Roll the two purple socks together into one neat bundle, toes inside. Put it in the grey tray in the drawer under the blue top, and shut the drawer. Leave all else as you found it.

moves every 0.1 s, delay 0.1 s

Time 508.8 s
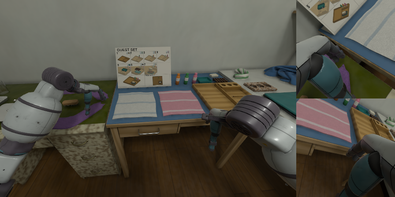C536 R569609332501600500533500594119t521486652i530630654m506630655e639595234 L422611385500600499466500406119t521513652i530370654m506370654e367618278 E519537

hold
R500498500e502495500 L500498500e497496500
R500492500e505484500 L500492500e493487499
R500485500e506473499 L500485500e489477498
R500478500e506465498 L500479500e489470498
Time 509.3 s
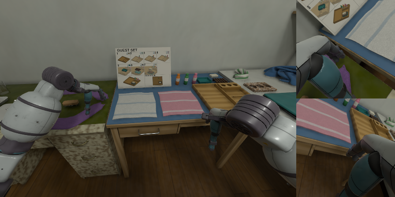C536 R570608333501600500533500594119t521486652i530630654m506630655e640594234 L422611386501600499466500406119t521513652i530370654m506370654e366618279 E519537

R500474500501500500500e505463499 L500475500e489467498
R500470500e505462500 L500470500e489465500
R500473500e503466500 L500473500e491469500
R500476501e502470499 L500476500e494472499
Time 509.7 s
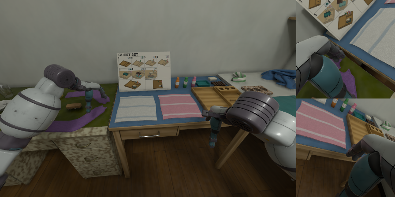C536 R570606335501600501533498594119t521486652i530630654m506630655e643589237 L423609388500600499466500406119t521513652i530370654m506370654e363614281 E519537

R500479500e501472498 L500479500e495474497
R500476500e501470499 L500476501501500499500e495472498
R500476500e501471499 L500476500e495472499
R500476500e501472499 L500477500e495473499
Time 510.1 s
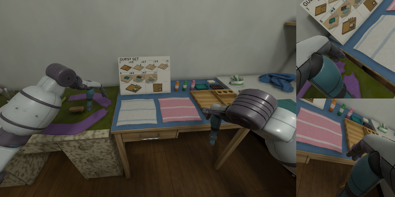C536 R571606337501600501533499594119t521486652i530630654m506630655e644586238 L424609390501600500466500406119t521513652i530370654m506370654e361612283 E519537

R500478500e501473499 L500478500e496474499
R500479500e501473498 L500479500e496474499
R500479500e501473498 L500479500e496474499
R500479500e500473498 L500479500e496473499
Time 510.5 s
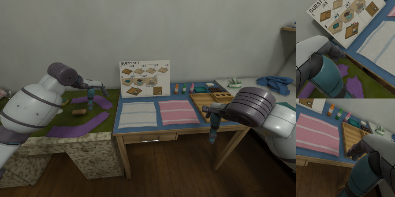C536 R572606339501600501533499594119t521486652i530630654m506630655e645584240 L424609392501600500466500406119t521513652i530370654m506370654e360610284 E519537

R500479500e500472498 L500478500e495471499
R500481500e500472497 L499481499e495471497
R500487500e500475495 L499488499499500500500e495474495
R500495499499500500500e500484496 Le495482496
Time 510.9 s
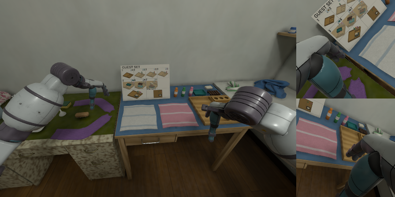C536 R573608342501600501533499594119t521486652i530630654m506630655e647582241 L425610395501600500466500406119t521513652i530370654m506370654e359608286 E519537

R500501499
hold
hold
L500498500
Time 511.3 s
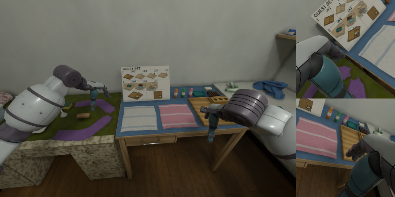C536 R573611342501600500533500594119t521486652i530630654m506630655e647581241 L425613395501600499466499406119t521513652i530370654m506370654e358606286 E519537

hold
hold
B502503504
B504508509
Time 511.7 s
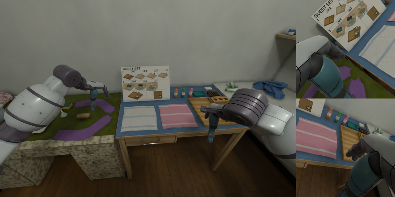C536 R573610342501600500533500594119t521486652i530630654m506630655e647581241 L425613395501600499466500406119t521513652i530370654m506370654e358606286 E519537

B507514516
L498501502500500500500 B509520522
B512526528
B514530533
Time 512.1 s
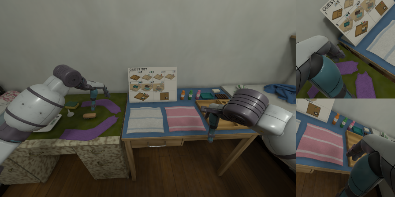C536 R573610342501600500533499594119t521486652i530630654m506630655e648581239 L425613395500600500466500406119t521513652i530370654m506370654e359606287 E519537

B516533537
B517536541
B517538543
B518540544
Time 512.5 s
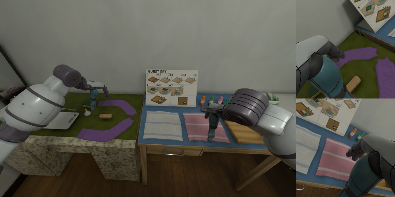C536 R573610342501600500533500594119t521486652i530630654m506630655e649581237 L425613395501600500466500406119t521513652i530370654m506370654e360606287 E519537

B518540544
B518539544
R500500500 B517537542
B516535539
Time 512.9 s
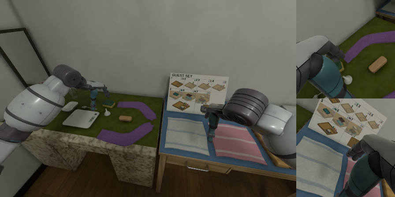C536 R573610342501600500533500594119t521486652i530630654m506630655e649581237 L425613395501600499466500406119t521513652i530370654m506370654e361606286 E519537

B515532535
B513528531
B511523526
L501499499 B508518521
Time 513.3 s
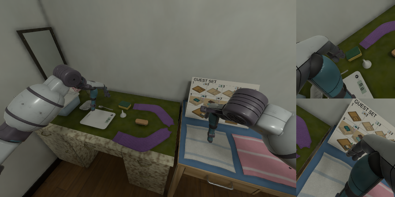C536 R573610342501600500533500594119t521486652i530630654m506630655e648581239 L425613395501600499466500406119t521513652i530370654m506370654e360606286 E519537

B506512514
B503506507
hold
hold
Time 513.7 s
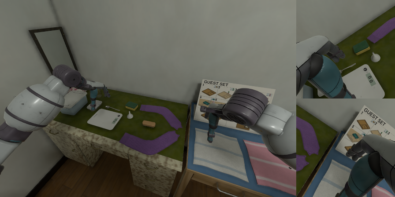C536 R573610342501600500533500594119t521486652i530630654m506630655e647581241 L425613395501600499466500406119t521513652i530370654m506370654e358606286 E519537

hold
hold
hold
E497502
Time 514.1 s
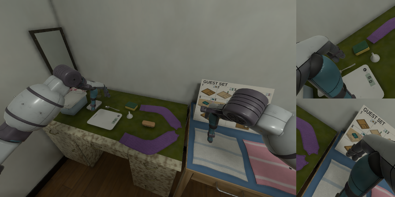C536 R573610342501600500533500594119t521486652i530630654m506630655e647581241 L425613395501600500466500406119t521513652i530370654m506370654e358606286 E519537

E479510
E452523
E429534
E425536
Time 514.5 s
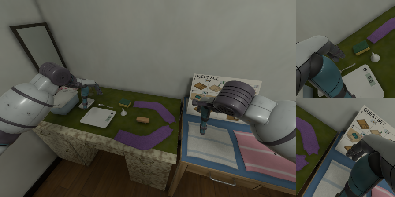C539 R561609350501600500524500597119t521486652i530630654m506630655e645580257 L409612388501600500476500403119t521513652i530370654m506370654e353605272 E513539

E444527
hold
hold
hold
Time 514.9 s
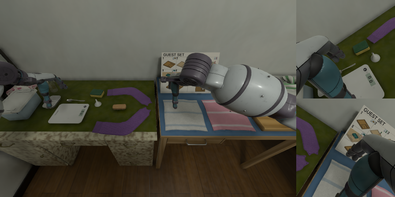C545 R532607362501600500501500600119t521486652i530630654m506630655e635577290 L375609365501600500499500400119t521513652i530370654m506370654e347603239 E500546

hold
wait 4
R499502499499500501500
R497504497498500502500
R495506495496500504500
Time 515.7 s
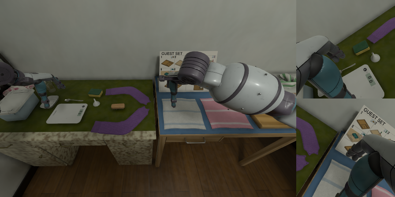C546 R531607362501600500500500600119t521486652i530630654m506630655e634578291 L374609364501600500499500400119t521513652i530370654m506370654e347603238 E500546

R493507494495501505500e500501499
R491510492494501506500e501501499
R489511490493501508500e500502498
R487513488491501509500e501505497
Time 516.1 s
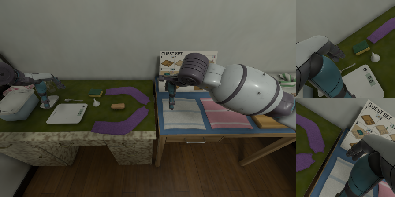C546 R528610360494600494501506600119t521486652i530630654m506630655e634578291 L374609364501600500499500400119t521513652i530370654m506370654e347603238 E500546

R486512486489502511500e501505496
R484514484488503512500e501506496
R483513482487504513500e501506495
R481512481485504514500e501507495
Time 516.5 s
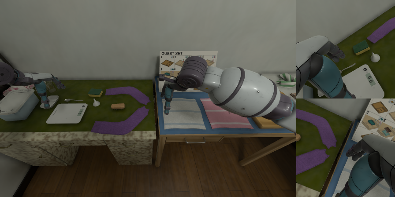C546 R522615353480596480502521598119t521486652i530630654m506630655e635580290 L374609364501600500499500400119t521513652i530370654m506370654e347603238 E500546

R480510479483505515500e501507495
R479509478482506516500e501508494
R478506477481508516500e501508493
R477503477479509517500e501508493
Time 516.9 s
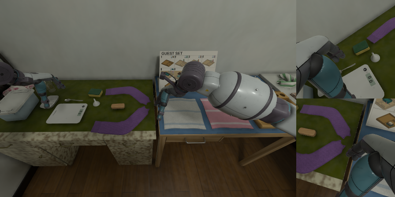C546 R512619344459583462502542591119t521486652i530630654m506630655e635583288 L374609364501600500499500400119t521513652i530370654m506370654e347603238 E500546

R476500478477510518500e501508493
R477496480476510519500e502509492
R478492481475511519500e502508492
R479488483473513519500e503508491
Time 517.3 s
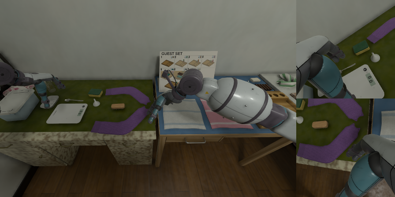C546 R502618335436556448500568573119t521486652i530630654m506630654e635587285 L374609364501600500499500400119t521513652i530370654m506370654e347603238 E500546

R480483487471514518500e502508491
R482480491470514518500e502508491
R484477496469515518500e503507491
R487476500467515518500e504507491
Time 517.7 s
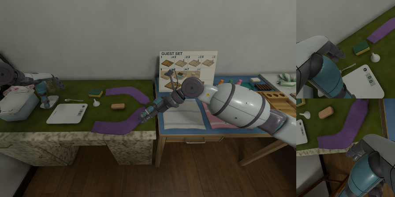C546 R492610329416516448490590543119t521486652i530630654m506630654e636590282 L374609364501600500499500400119t521513652i530370654m506370654e347603238 E500546

R490473506467516518500e504507490
R494474511466516517500e504507490
R497475517464516517500e504506490
R501477523463517517500e503506490
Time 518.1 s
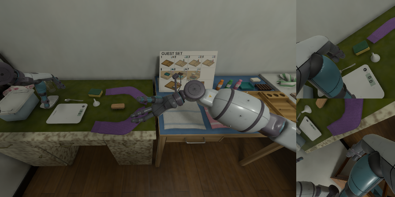C546 R488598332408475470472596504119t521486652i530630654m506630654e637592278 L374609364501600500499500400119t521513652i530370654m506370654e347603238 E500546

R504479528462517516500e503506490
R507481532462517516500e503505491
R509482536461518516500e503504492
R511485539460518516500e503503493
